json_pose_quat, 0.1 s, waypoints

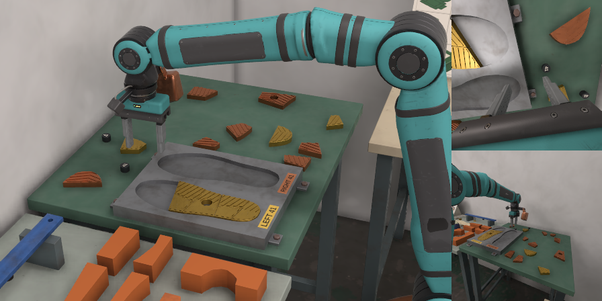R 736 123 77, -1 0 -100, 99 15 -1, 65. Camera -86 1304 930, 40 -76 -52, -89 -46 -1
{"arm": {"position": [0.736, 0.123, 0.077], "rotation": [0.004, -0.653, -0.757, 0.000], "gripper": 0.065}}

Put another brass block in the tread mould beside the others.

{"arm": {"position": [0.796, 0.076, 0.068], "rotation": [-0.001, -0.657, -0.754, -0.001]}}
